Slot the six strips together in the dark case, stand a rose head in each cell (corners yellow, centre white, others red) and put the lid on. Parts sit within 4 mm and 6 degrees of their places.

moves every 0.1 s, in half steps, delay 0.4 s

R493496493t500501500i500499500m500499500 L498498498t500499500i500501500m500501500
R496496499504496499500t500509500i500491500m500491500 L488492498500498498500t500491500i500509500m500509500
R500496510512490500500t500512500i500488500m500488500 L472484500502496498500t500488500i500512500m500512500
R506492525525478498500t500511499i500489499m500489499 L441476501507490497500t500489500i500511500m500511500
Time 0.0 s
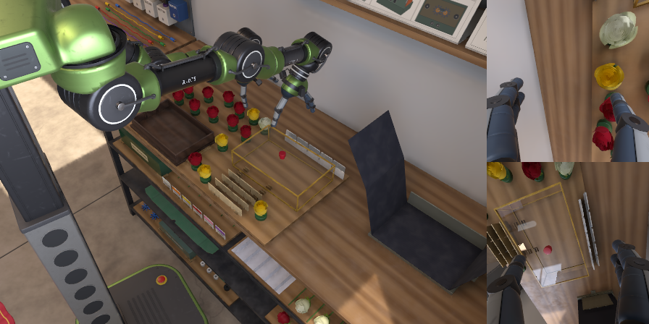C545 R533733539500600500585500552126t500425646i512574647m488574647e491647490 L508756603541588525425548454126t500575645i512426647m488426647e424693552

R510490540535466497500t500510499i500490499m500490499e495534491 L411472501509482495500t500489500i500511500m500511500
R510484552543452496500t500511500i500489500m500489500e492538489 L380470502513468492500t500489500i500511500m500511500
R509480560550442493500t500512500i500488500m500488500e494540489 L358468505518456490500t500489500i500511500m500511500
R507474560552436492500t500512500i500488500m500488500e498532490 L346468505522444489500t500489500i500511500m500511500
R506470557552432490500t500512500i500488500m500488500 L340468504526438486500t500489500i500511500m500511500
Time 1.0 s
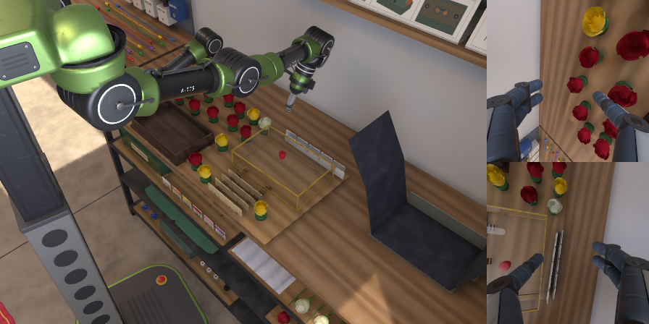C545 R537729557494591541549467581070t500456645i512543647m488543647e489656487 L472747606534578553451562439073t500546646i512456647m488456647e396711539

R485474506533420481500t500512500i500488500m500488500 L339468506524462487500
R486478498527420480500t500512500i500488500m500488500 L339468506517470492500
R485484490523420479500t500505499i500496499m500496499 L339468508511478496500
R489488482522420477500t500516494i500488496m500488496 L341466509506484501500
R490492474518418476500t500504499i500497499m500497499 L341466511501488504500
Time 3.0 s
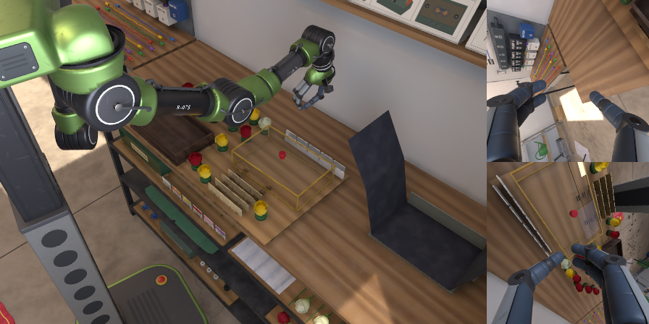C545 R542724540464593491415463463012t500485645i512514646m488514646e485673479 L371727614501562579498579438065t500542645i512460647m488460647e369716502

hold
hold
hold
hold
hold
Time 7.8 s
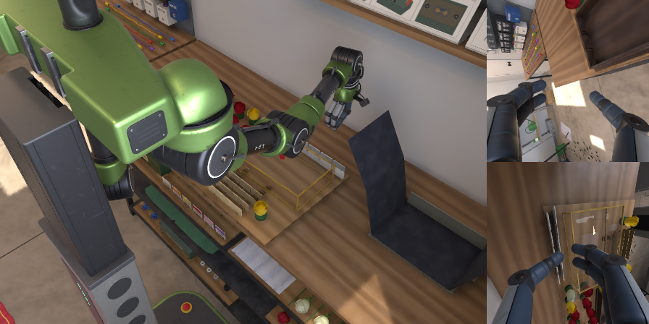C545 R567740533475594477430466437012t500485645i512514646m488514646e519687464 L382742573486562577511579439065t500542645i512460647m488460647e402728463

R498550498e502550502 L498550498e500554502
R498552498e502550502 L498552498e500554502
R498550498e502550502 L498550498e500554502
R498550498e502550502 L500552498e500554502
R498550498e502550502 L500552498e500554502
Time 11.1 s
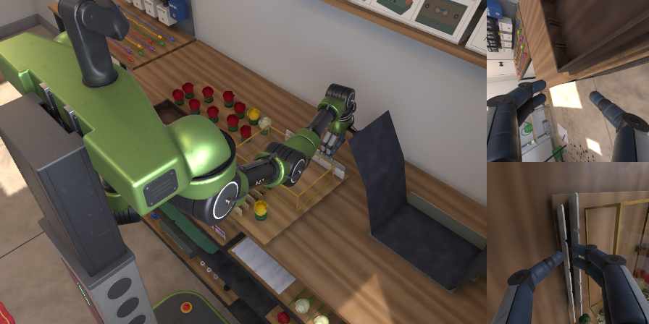C545 R567773535476594478430467436012t500485645i512514646m488514646e519715465 L382769573486562577511579439065t500542645i512460647m488460647e402757464

hold
hold
hold
R498498498
hold
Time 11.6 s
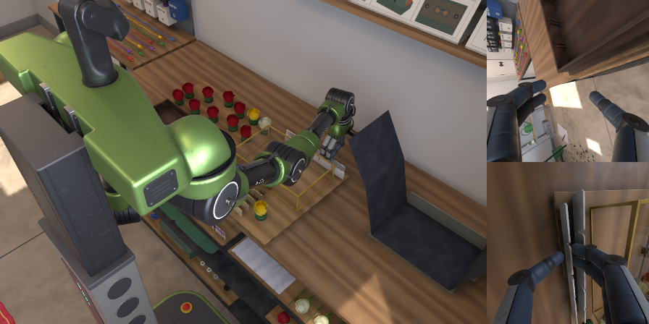C545 R567777535476594478430467436012t500485645i512514646m488514646e519715465 L382769573486562577511579439065t500542645i512460647m488460647e402757464

hold
Rt500505500i500496500m500496500
hold
Rt500505500i500496500m500496500
Rt500505500i500496500m500496500
Rt500505500i500496500m500496500
Rt500502500i500496500m500496500
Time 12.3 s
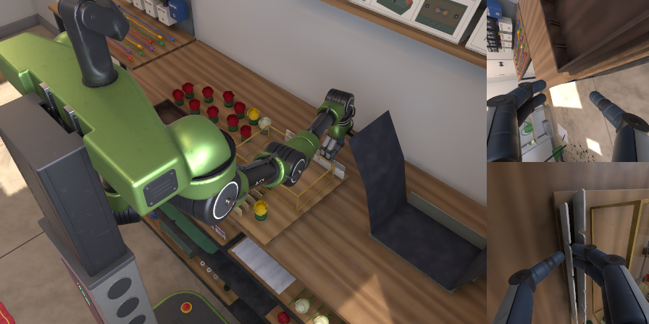C545 R567777535476594478430467436008t500487645i512512646m488512646e519715465 L382769573486562577511579439065t500542645i512460647m488460647e402757464

Rt500506497i500496498m500496498
Rt500518489i500486493m500486493
Rt500529481i500478488m500478488
Rt500530479i500476486m500476486
Rt500529480
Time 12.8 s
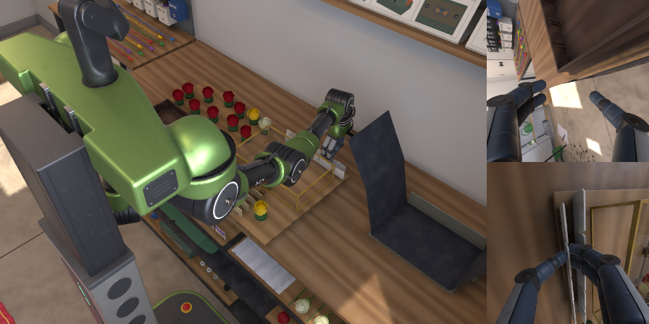C545 R567777535476594478430467436000t500492646i512508647m488508647e519715465 L382769573486562577511579439065t500542645i512460647m488460647e402757464

Rt500528481i500476486
R500494498
R500490498
R500482498
R498474498
R499460496
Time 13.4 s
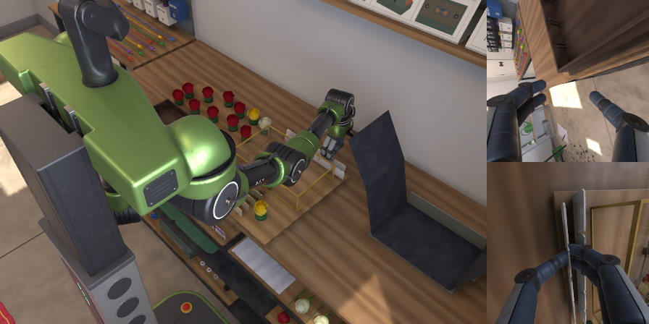C545 R567777535476594478430467436000t500494644i512507646m488507646e519715465 L382769573486562577511579439065t500542645i512460647m488460647e402757464

R498440498
R490424500
R473410504
R442416512
R406432522500500498500
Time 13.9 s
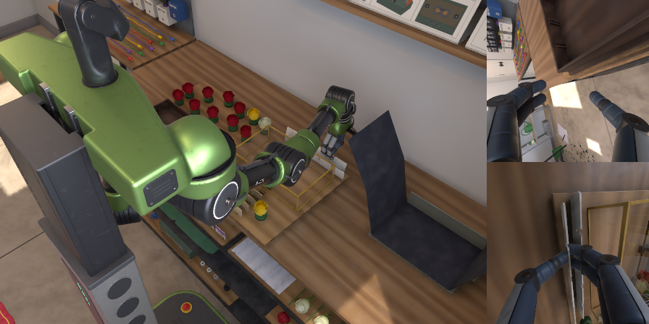C545 R567774535476594478430467436000t500494644i512507646m488507646e519715465 L382769573486562577511579439065t500542645i512460647m488460647e402757464

R378456530502500498500
R359476536502500498500
R353490537504500499500
R349496538505500497500
R351498538505500497500
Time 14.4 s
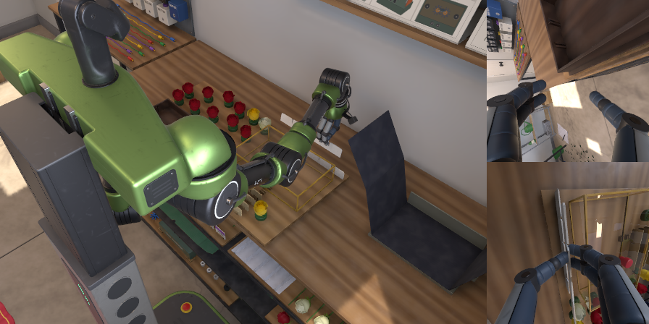C545 R560758537476595478430468436000t500494644i512507646m488507646e515717466 L382769573486562577511579439065t500542645i512460647m488460647e402757464

R349498538505500497500t500527483i500475486m500475486
R351498538505500497500
R349498538505500495500
R351498538507500495500
R351498538507500495500
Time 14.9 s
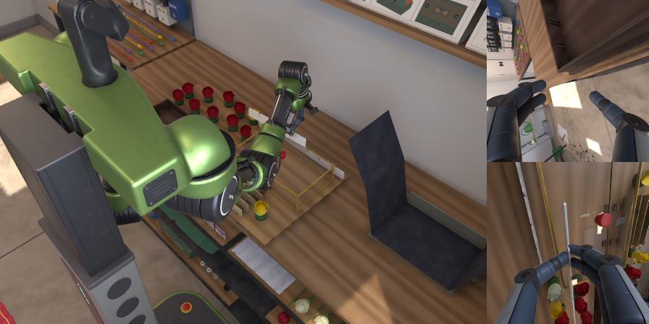C545 R529755546479596481429472435000t500495643i512508646m488508646e499724468 L381769574486562577511579439065t500542645i512460647m488460647e402757464

R351498536507500497500
R351496536505500497500
R351496538505500497500
R349498538507500495500
R349498538
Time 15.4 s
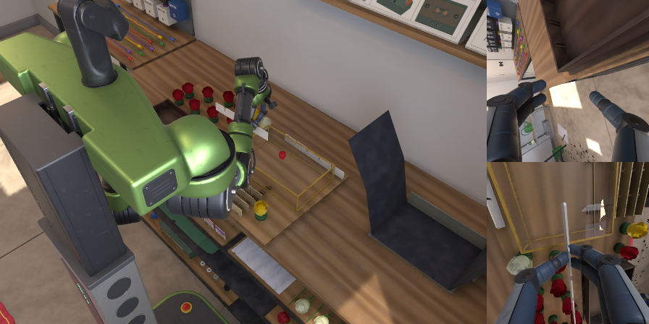C545 R498755555483597485428477434000t500495643i512508646m488508646e483726471 L381769574486562577511579439065t500542645i512460647m488460647e402757464

R349500536507500497500
R357504535505500497500
R370514531t500526484i500474485m500474485
R397524525502500498500
R431532516
